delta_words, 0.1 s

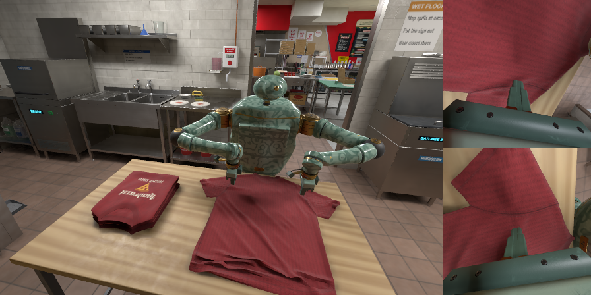R 68 612 856, 5 97 23, 18 -23 95, 0. L 406 615 785, 5 97 22, 19 -23 96, 0. Base. Camera 1467, 1 43 90, 100 -2 0

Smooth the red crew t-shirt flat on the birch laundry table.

R right 1 down 8 away 4 tipaway 1 L right 1 down 7 away 3 tipaway 0 B500500500
